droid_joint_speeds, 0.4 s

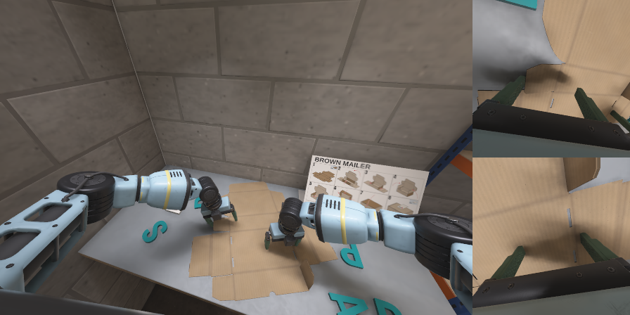R joints 77 28 -104 89 71 -67 55, 423 -133 15, 0 0 -100, 22 -98 0, 109. L joints 82 27 -106 81 86 -53 67, 480 111 42, 5 -24 -97, 21 -95 25, 98. Torso joints 519. Base. Camera 93 11 660, 81 9 -58, 11 -99 0

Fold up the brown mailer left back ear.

[0.00, 0.00, 0.00, 0.00, 0.00, 0.00, 0.00, 0.01, -0.03, 0.20, 0.18, 0.20, 0.13, 0.20, -0.15, 0.12, 0.000, 0.000, 0.000, 0.000]
